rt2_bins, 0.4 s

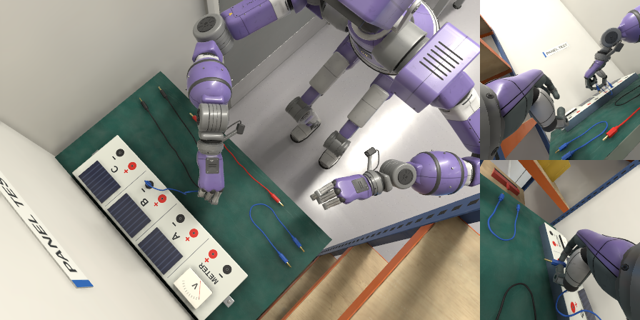R 675 -10 92, 41 4 -91, 53 80 28, 0, tips 17 35 106, 19 55 108, 6 45 63, -10 43 56. L 494 199 135, 74 -34 -58, -52 24 -82, 11, tips 18 -29 106, 18 -66 107, 6 -43 74, -10 -40 66. Base. Camera 760 210 1123, -20 -21 -96, -71 70 -1

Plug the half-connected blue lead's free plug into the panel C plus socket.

0 137 117 135 97 86 153 254 128 128 128 128 128 128 128 128 128 128 128 128 128 128 128 128 128 128 225 128 128 128 128 128 128 128 128 128 128 128 128 128 128 128
